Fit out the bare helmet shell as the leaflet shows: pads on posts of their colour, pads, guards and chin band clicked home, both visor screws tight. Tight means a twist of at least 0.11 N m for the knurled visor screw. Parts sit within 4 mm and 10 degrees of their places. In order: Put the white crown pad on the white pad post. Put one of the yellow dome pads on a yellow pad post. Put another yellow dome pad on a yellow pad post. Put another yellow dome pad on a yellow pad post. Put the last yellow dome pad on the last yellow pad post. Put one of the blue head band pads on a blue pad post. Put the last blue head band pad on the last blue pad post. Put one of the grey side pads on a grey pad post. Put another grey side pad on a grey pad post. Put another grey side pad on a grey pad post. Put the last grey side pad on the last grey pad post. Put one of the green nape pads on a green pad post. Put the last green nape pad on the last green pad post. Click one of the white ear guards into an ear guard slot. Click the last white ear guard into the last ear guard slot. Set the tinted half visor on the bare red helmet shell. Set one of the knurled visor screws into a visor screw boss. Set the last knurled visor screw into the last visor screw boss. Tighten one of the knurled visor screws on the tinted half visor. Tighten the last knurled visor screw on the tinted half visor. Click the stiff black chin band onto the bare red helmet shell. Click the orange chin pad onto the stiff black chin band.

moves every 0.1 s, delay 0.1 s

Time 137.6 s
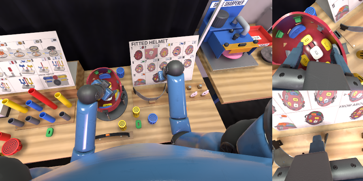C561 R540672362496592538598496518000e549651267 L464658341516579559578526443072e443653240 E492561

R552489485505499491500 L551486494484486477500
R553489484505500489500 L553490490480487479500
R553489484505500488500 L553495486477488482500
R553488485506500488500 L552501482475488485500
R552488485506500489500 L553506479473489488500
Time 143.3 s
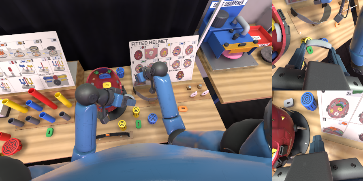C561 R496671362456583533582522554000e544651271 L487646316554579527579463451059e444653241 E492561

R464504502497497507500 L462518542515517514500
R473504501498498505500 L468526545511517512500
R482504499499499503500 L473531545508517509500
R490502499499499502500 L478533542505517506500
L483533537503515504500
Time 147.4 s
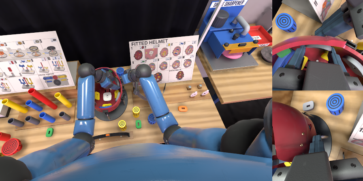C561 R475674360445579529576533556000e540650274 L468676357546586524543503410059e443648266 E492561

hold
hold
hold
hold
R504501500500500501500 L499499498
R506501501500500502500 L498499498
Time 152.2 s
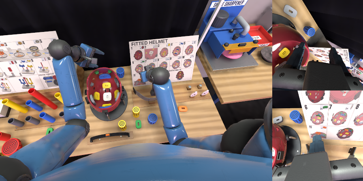C561 R509658363478577560594500534000e546652262 L448638374536578551545437564065e436641281 E492561

L487517529486473488500
L488526527485474489500
L488536524484474490500
L490546518482476490500
L492554510481478491500
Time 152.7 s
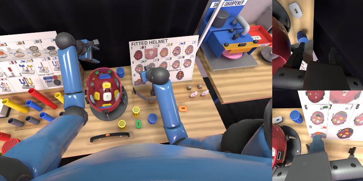C561 R509658363478577560594500534000e546652262 L441650389528585545492455589065e435635291 E492561

L495557501481481493500
L497555493483486495500
L499549489486489496500
L501542487488492496500
L502532489491495497500
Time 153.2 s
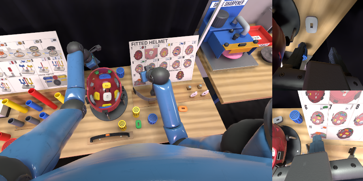C561 R509658363478577560594500534000e546652262 L439679389528593524458490590065e434630296 E492561

L501523492495497499500
L501515494497499500500
hold
hold
L500499500
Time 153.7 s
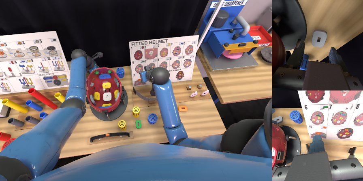C561 R509658363478577560594500534000e546652262 L439691385530594516453500588065e434630297 E492561

hold
hold
R500500500
R500501501
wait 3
L501510500500499500487
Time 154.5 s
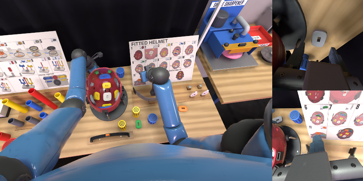C561 R509658363478577560594500534000e546652262 L439691386530594516453500588065e434630297 E492561

L501520500
L501520500
L500515500
L500508500
L500502500
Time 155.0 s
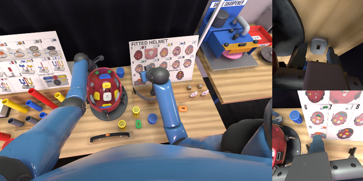C561 R509658363478577560594500534000e546652262 L440699386530594516453500588052e434629298 E492561

hold
hold
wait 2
R500500500500500500540 L500500500500500499460
R500499499500500500540 L500500500500500499460
R500499499500500500540 L500499500500500500460
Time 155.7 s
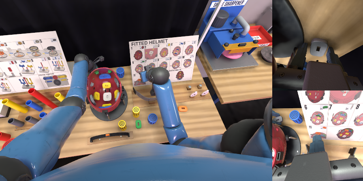C561 R509658363478577560594500534000e546652262 L440700386531594516452500588052e434628299 E492561

R500500500500500500540
R500500500500500500540
R500500500500500500540 L500500499500500500460
R500500500500500500540 L500500500500500500490
L500500500500500500490
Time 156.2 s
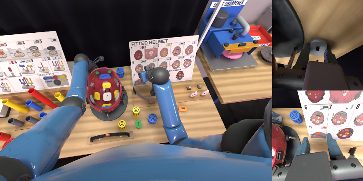C561 R509658363478577560594500534054e546652262 L440700386530594516452500588039e434629299 E492561

L500500500500500500490
hold
R502495498499501503500 L500494500
R504489496496502508500 L499484502501501500500
R508481494492503514500 L499472507505502501500
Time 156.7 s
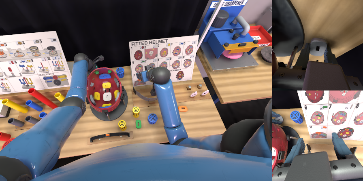C561 R510657362476577559594504533072e546652262 L440698386530594516453500588039e434629298 E492561

R512473491490505519500 L500462513510504501500
R510473491489506520500 L504454516514507502500
R504479495489506520500 L508446516517509503500
R500486500490506519500 L515443510519511504500
R497491502492505516500 L523444502520514505500
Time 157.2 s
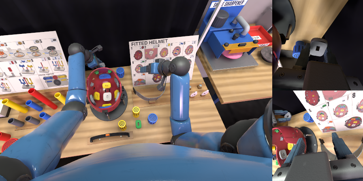C561 R514645359454575548589542520072e547651268 L442673393529589535464476590039e435632295 E492561

R494496503494504512500 L531450494520515506500
R492502504496503509500 L537456485519515506500
R493503504498502505500 L542465476517515506500
R497502502 L545475470515514506500
L546485467514513507500
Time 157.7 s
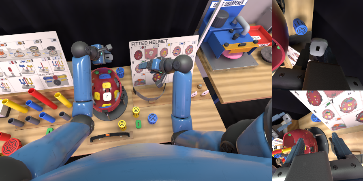C561 R510644361444570545580559510072e548651271 L461649385532576556493443582039e441640283 E492561

L546493464512512507500
L545503461510510507500
L542512461510509508500
L538522465510506511500
L533532472512503514500
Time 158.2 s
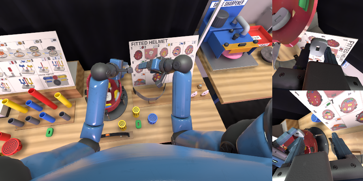C561 R510644361444570545581558510072e548651271 L485650365533568566518427566039e448649262 E492561

L527534486516500516500
L519527504521499519500
L516512518524499518500
L516495524525501516500
L517482522524503513500
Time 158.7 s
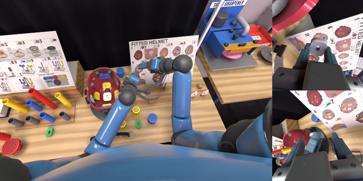C561 R510644361444570545581558510072e548651271 L498662365513547587544418537039e448652247 E492561

L518476516521505510500
L516476507516505507500
L513479500511505504500
L509486497507503502500
L504494498503501501500
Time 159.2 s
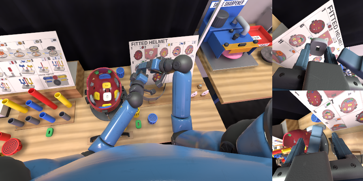C561 R510644361444570545581558510072e548651271 L506651369516520597558419507039e451652249 E492561

hold
hold
L499500500500500500500
R497502501
R493507504500499501500
R491512506
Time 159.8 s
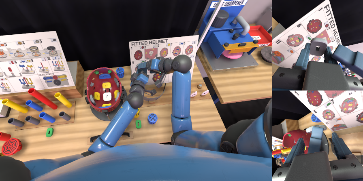C561 R509645361444569545580558510072e548651271 L507650369517518597558419505039e451652248 E492561

R490513508500499500500
R491511507
R493508505
R495505503
hold
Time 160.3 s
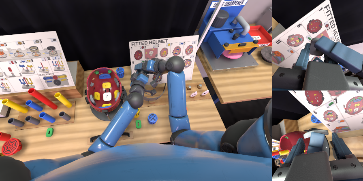C561 R505651365443569544580559511072e547651271 L507650369517519597558419505039e451652248 E492561

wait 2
R500499500500500500460
R500499500500500500460
R500500500500500500460
hold
R501500500500500500460
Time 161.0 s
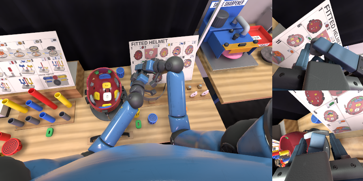C561 R504651365443569544580559511060e547651271 L507650369517518597558419505039e451652248 E492561

R501500500500500500490
R501500500500500500490
R500500500501500500490
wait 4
L500499500499500500513
hold
hold
hold
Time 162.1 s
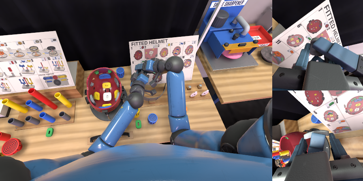C561 R504651365443569544580559511059e547651271 L507650369516518597559419505039e451652248 E492561

hold
hold
L499497494
L497496484
L492496473499499501500
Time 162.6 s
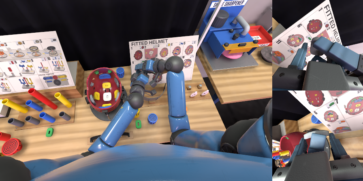C561 R504651365443569545580559511059e547651271 L507650368516519597559419506052e450652248 E492561

L484499463496497505500
R503497497500499500500 L469500463492493508500
R505489492500498500500 L451501471488488511500
R507490492 L437496480485483509500
R503494496500499500500 L436493486483482505500
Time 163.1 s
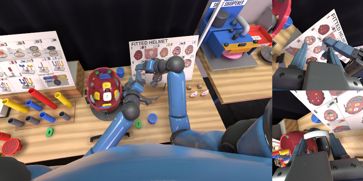C561 R506649364443570544580558512059e547651271 L493649352503530595567428520052e442653237 E492561

R492496494501495498500 L437491489482482500500
R475493486502487495500 L437490491482483495500
R461492478503480493500 L437491494482484491500
R452495474504476492500 L439493498482486487500
R449500472504474491500 L441498503482490484500
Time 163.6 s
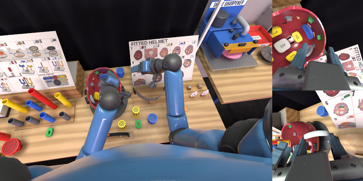C561 R496645357441572535580552528059e545650273 L459644347478560577552440561052e444653240 E492561

R448505473504474490500 L443504510483495482500
R449511476504474490500 L448513515485500481500
R449516479506474491500 L453523517486505479500
R450521485508474491500 L462532515488507477500
R453527494510474491500 L472539512491508475500
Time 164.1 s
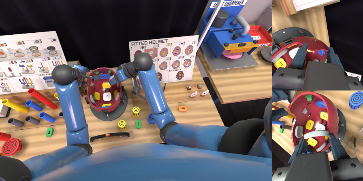C561 R468650343443581513564534569059e534648278 L429649353501585553529449581052e439650260 E492561

R458531504511475492500 L484541507493507476500
R465532514513477494500 L495538503495505479500
R474530519513481496500 L503531500497503484500
R482527520511485497500 L507523498498501489500
R488522517508490499500 L507514498499500494500
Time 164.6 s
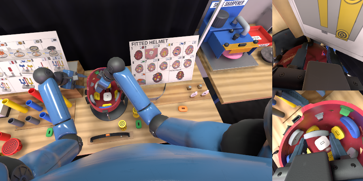C561 R447666346451587507529509595059e524643284 L422670356542582540517450585052e430648264 E492561

R492517512505495500500
R495511507503498500500 L501501499
R499505503
hold
R501500500500500500500
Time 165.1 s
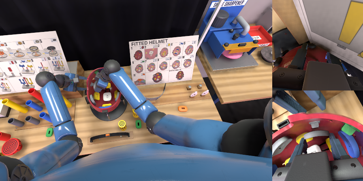C561 R442675352451587509518500598059e521641287 L423674356546580539515450585052e430648263 E492561

hold
hold
R495499501500500499500 L502499500500501500460
R490498501500500498500 L504499499500501500460
R490498501500500498500 L504499499500500500460
R492500502 L503499499
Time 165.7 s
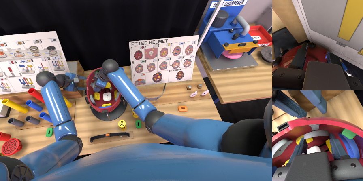C561 R440674352452588509518500598059e519640288 L424674356546580539515450585052e430648263 E492561

L502499499500500500461
L501500500
hold
hold
hold
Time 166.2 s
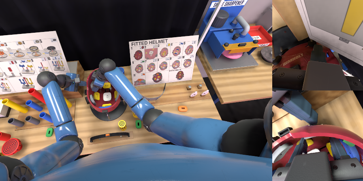C561 R438674353453588509518500598059e517639289 L425674355546580539515450585000e431648263 E492561

hold
L503500499
R499500500 L505500499
R497500500 L506500499
R494501501 L507500500
R491502501 L508501499
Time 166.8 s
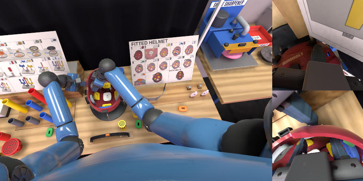C561 R437674353454588509518500598059e517638289 L426674355546580539515450585000e431649262 E492561

R489503502 L510502498
R487503502 L512503498
R486504502 L514503498
R487503502
L512502497498503497500
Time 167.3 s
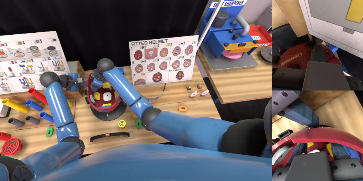C561 R436675353455589509518500598060e516638290 L426674356543581541515449585000e432649262 E492561

R492500502 L509501497
R495498501 L506500497
R498497500 L502499498
R500497500 L499499499
R501497500 L499499499
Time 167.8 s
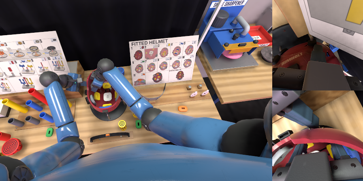C561 R436675353454588509518500598059e516638289 L427674355544581539515450585000e432649262 E492561

hold
hold
hold
R501500500500500500510
R501500500500500500506
hold
